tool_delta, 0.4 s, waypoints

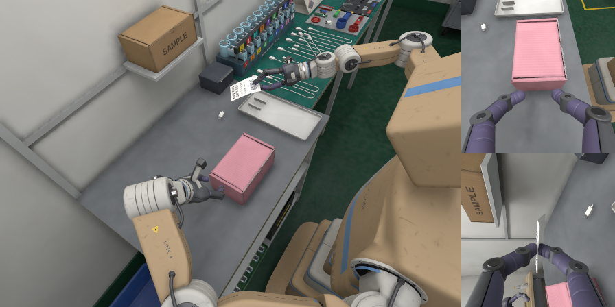R 51 643 760, -97 22 -5, 22 97 7, 0, tips 0 -7 145, 0 4 146. L -98 673 374, 35 76 54, 82 2 -57, 36, tips 0 27 146, 0 -26 147. Base. Camera 1644, -6 81 58, 100 7 0

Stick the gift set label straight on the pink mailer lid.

R407492510494457489501t500511495i500484492 L500500500500500500501t500500500i500500500 B500500500
